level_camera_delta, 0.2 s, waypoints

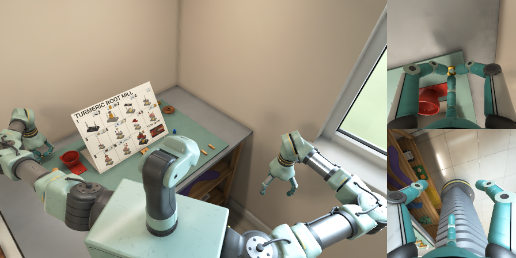R 376 824 606, 0 100 0, -1 0 -100, 102, tips 0 -59 147, 51 30 147, -51 30 146. L -650 939 803, 0 100 0, -87 0 50, 16, tips 0 17 132, 14 -8 132, -13 -8 132. Base. Camera 986, 4 67 75, 100 -6 0

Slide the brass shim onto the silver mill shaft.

R500500500500500500499t500500500i500500500m500500500 L502431500500500500485t500497499i496502498m504502498 B500500500
